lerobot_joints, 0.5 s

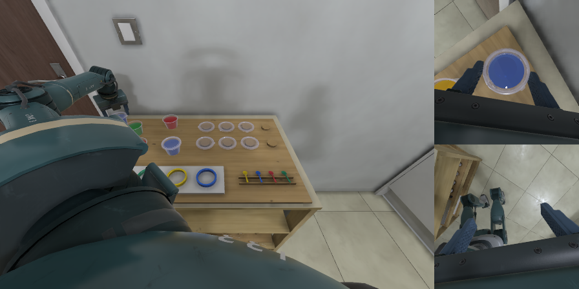R joints 156 63 -113 121 -47 107 -122, 281 -265 337, 0 0 -100, 0 -100 0, 110. L joints 99 101 -106 55 -103 69 -134, 199 838 64, -1 35 -94, 100 -3 -2, 76. Torso joints 349. Base. Head 45 43. Camera 88 58 462, 52 52 -68, 71 -71 0
{"right_j1.pos": 156.2, "right_j2.pos": 63.3, "right_j3.pos": -113.4, "right_j4.pos": 120.8, "right_j5.pos": -46.7, "right_j6.pos": 107.1, "right_j7.pos": -121.8, "right_grip.pos": 100, "left_j1.pos": 99.1, "left_j2.pos": 101.2, "left_j3.pos": -105.7, "left_j4.pos": 54.7, "left_j5.pos": -102.7, "left_j6.pos": 69.5, "left_j7.pos": -134.5, "left_grip.pos": 69, "t1.pos": 349.2, "forward.pos": 0.0, "left.pos": 0.0, "turn_left.pos": 0.0, "pan.pos": 45.0, "tilt.pos": 43.1}

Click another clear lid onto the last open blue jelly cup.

{"right_j1.pos": 156.2, "right_j2.pos": 63.4, "right_j3.pos": -113.4, "right_j4.pos": 120.8, "right_j5.pos": -46.7, "right_j6.pos": 107.2, "right_j7.pos": -121.9, "right_grip.pos": 100, "left_j1.pos": 99.1, "left_j2.pos": 101.4, "left_j3.pos": -105.8, "left_j4.pos": 54.9, "left_j5.pos": -102.7, "left_j6.pos": 69.3, "left_j7.pos": -134.4, "left_grip.pos": 83, "t1.pos": 349.0, "forward.pos": -0.1, "left.pos": 0.1, "turn_left.pos": 0.0, "pan.pos": 45.0, "tilt.pos": 43.1}
